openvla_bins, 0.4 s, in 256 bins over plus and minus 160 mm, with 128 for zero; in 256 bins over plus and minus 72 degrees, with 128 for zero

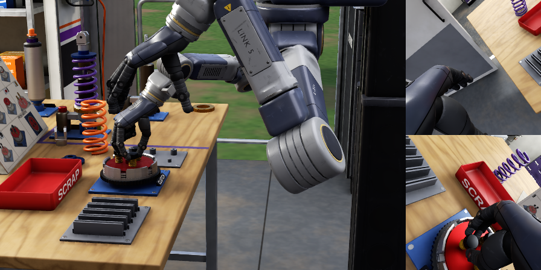R -170 46 1648, 1 96 29, -95 9 -28, 15, tips 9 32 123, 24 61 124, 6 63 125, -10 41 57, -22 41 52. L -84 -49 1121, 1 96 29, 99 3 -14, 96, tips 15 12 123, 21 -106 124, 4 -106 125, -13 -107 122, -28 -104 102. Base. Camera 603, -1 -96 -29

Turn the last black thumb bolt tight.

128 128 128 128 129 128 0 123 114 135 129 134 130 128 135 131 128 128 128 128 129 128 128 128 128 128 128 128 255 128 128 128 128 128 128 128 128 128 128 128 128 128 128 128 128 128 128
